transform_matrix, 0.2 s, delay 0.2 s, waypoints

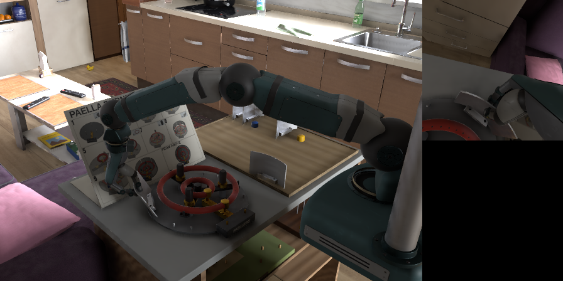R 617 278 73, -33 -52 -79, 41 68 -62, 0, tips 16 39 123, 21 52 124, 5 52 123. Base. Camera -238 819 751, 63 -62 -46, -70 -72 1
matrix: -0.853 0.407 -0.328 0.617 0.522 0.676 -0.520 0.278 0.010 -0.615 -0.788 0.073; gripper: 0.000; thumb: 0.016 0.039 0.123; index: 0.021 0.052 0.124; middle: 0.005 0.052 0.123
base: 0.000 0.000 0.000

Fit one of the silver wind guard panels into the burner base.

matrix: -0.852 0.407 -0.329 0.610 0.523 0.673 -0.524 0.268 0.008 -0.618 -0.786 0.075; thumb: 0.017 0.049 0.120; index: 0.021 0.047 0.122; middle: 0.005 0.048 0.121
base: 0.000 0.000 -0.001
